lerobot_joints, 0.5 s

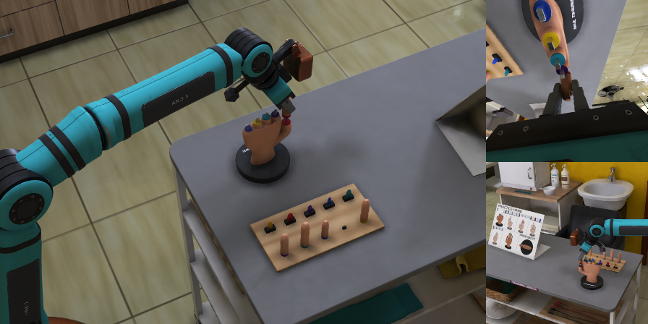R joints -32 7 87 -4 60 9, 722 391 165, 40 17 -90, -40 92 0, 20. Camera 502 -905 1480, 6 65 -75, 99 -13 -4
{"j1.pos": -31.6, "j2.pos": 7.2, "j3.pos": 87.0, "j4.pos": -4.2, "j5.pos": 60.3, "j6.pos": 9.4, "grip.pos": 18}

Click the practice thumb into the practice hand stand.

{"j1.pos": -31.7, "j2.pos": 7.1, "j3.pos": 87.8, "j4.pos": -4.1, "j5.pos": 59.6, "j6.pos": 9.4, "grip.pos": 0}
